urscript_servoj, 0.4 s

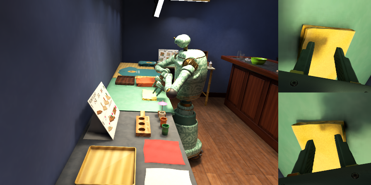R joints 65 35 -100 142 65 -130 61, 342 -119 64, 55 -1 -84, -84 1 -55, 36. L joints 47 35 -80 141 63 -137 47, 350 114 68, 54 0 -84, 84 0 54, 36. Torso joints 309. Base. Camera 533 1859 691, -1 -94 -33, -100 0 4
servoj([1.1385, 0.6180, -1.7495, 2.4846, 1.1391, -2.2718, 1.0616]) # right
rq_move(172) # right
servoj([0.8168, 0.6074, -1.4010, 2.4664, 1.1079, -2.3901, 0.8241]) # left
rq_move(171) # left
set_torso([0.309])
set_base([0.000, 0.000, 0.0000])

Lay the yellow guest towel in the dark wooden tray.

servoj([1.2137, 0.6268, -1.6556, 2.5037, 1.4081, -2.2567, 1.0541]) # right
servoj([0.8722, 0.6002, -1.2965, 2.4844, 1.4565, -2.5006, 0.9169]) # left
set_torso([0.308])
set_base([0.000, 0.000, -0.0001])
